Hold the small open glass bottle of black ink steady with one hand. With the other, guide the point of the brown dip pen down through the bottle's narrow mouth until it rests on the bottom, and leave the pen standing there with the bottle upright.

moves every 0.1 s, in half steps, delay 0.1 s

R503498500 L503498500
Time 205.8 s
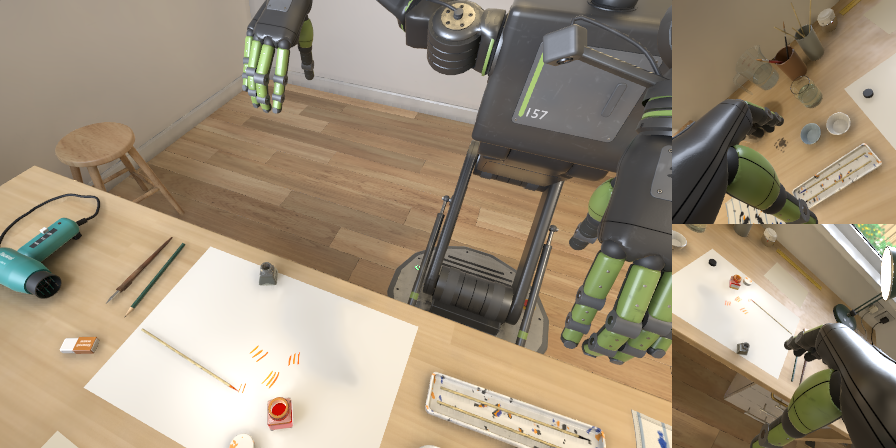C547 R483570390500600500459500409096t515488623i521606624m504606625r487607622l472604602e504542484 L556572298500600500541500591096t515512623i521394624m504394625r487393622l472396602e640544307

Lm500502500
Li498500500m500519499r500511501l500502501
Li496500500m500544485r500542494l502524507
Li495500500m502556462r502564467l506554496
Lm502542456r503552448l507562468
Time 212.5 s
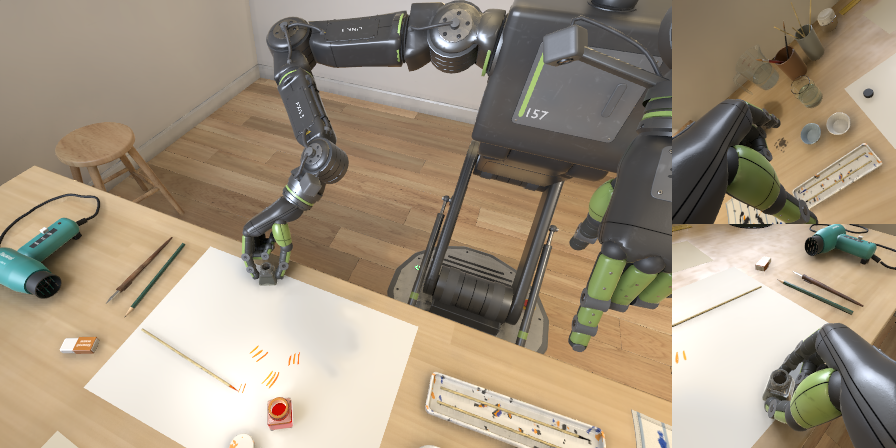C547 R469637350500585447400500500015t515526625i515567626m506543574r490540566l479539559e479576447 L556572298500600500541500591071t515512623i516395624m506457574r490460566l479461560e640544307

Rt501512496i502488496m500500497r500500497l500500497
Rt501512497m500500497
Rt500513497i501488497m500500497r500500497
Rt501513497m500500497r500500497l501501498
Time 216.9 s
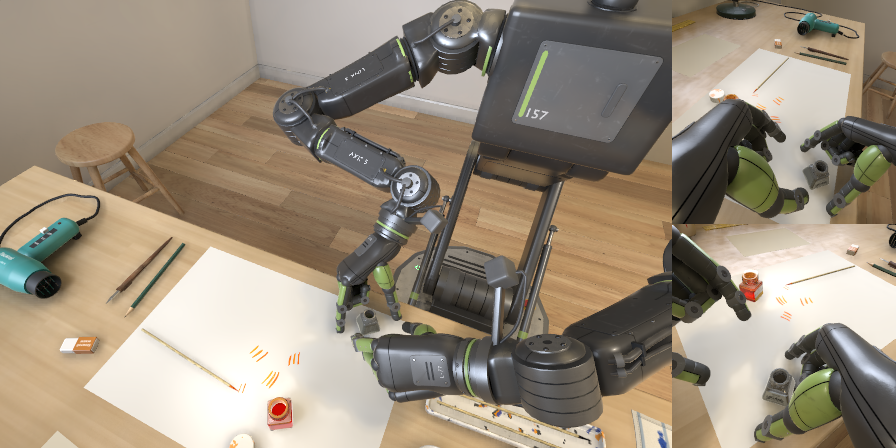C547 R513637326513585449403500476064t515494625i515602625m506544571r490542562l479539555e484597416 L517621311484574565597500524038t515490624i515417626m506456574r490460566l479461560e617589317

Rr500500502
Rt500496499r500500502l501499503
Rr500500502
Rr500500502
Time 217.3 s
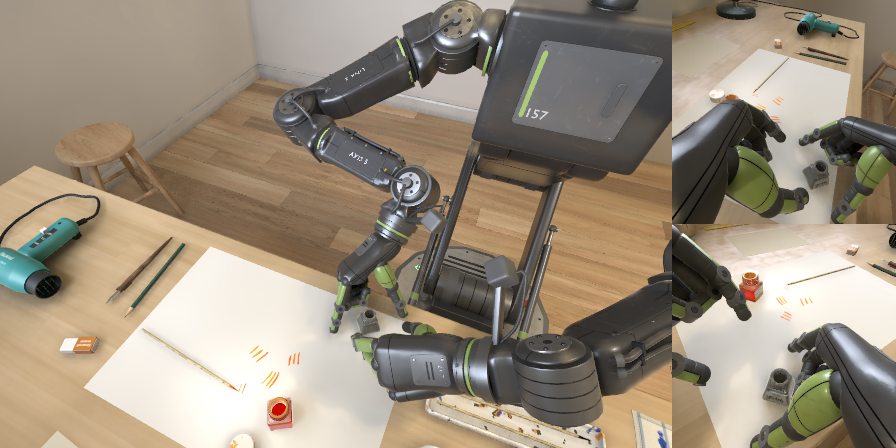C547 R513637326513585449403500476072t515488623i515605624m506544575r490541564l479539560e484597416 L517621311484574565597500524038t515490624i515417626m506456574r490460566l479461560e617589317

hold
Rr500499501
R502486504t500510501i500485501r500499501
R501462506t500512501i500484500
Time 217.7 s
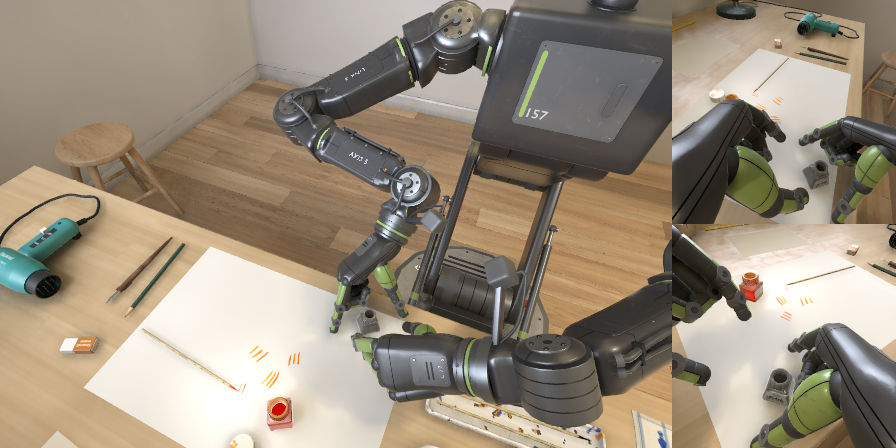C547 R513637327513585449403500476071t515488623i515605624m506544575r490541565l479539560e484597416 L517621311484574565597500524038t515490624i515417626m506456574r490460566l479461560e617589317

R493438512t500513501i500486496
R478426519502502501500t500510497i500487484
R459436524504508501500t500511490i501488484
R435464526507512500500t501513483i502490488e482454534
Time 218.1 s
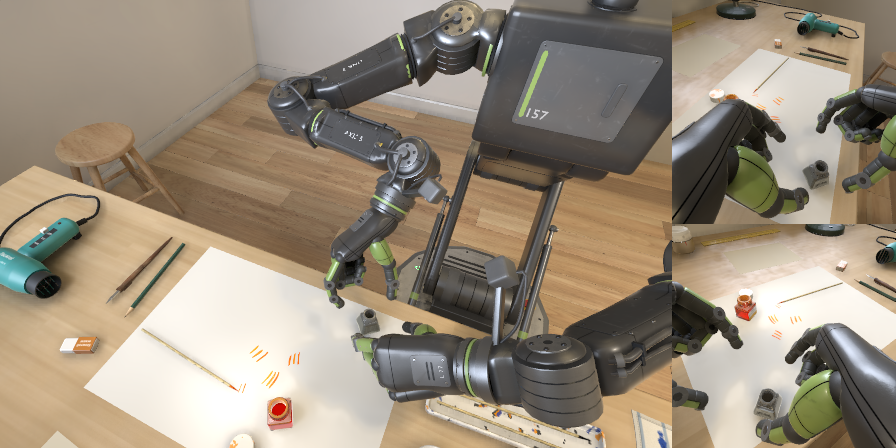C547 R508623330511586450402500479040t515507621i515579612m506544575r490540566l479539560e481590419 L517621311484574565597500524038t515490624i515417626m506456574r490460566l479461560e617589317

R420490527510514500500t501510485i502490496 L500506507t500496500i500502500
R414502525510516500500t501511491i501489499 L497522520t501488499i501510499m500500498r500500498l500500499e499508502
R414506525510516500500t500511497i500495500 L493534532t500495500i500503500m500501500r500500499l501500500e502506501
R414506525510516500500t501512499i500495500 L493540535500500500500t500501500m500500501r499500500e502506501
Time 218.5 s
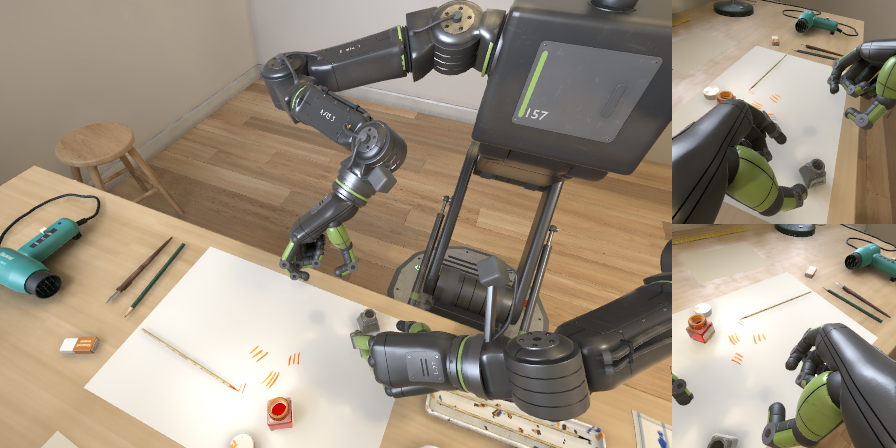C547 R489623336506589455400502491020t517521607i517568608m506544575r490540566l479539560e478583428 L516626315484574565597500524026t515482624i515424625m506456573r490460565l479461559e617590317

R414506525510516500500t499500499i500498499m500500499l500500499 L493540535t500503500i500498500m500500501r500500501e498506503
R414506525510516500500t500497500i500497500m499500500 L493536532e498504503
R414506525510516500500t500498500i500499500 L495530529i500501500e496504502
R414506525510516500500t500501499i500498499m500500499r500500499 L496524525e496500502
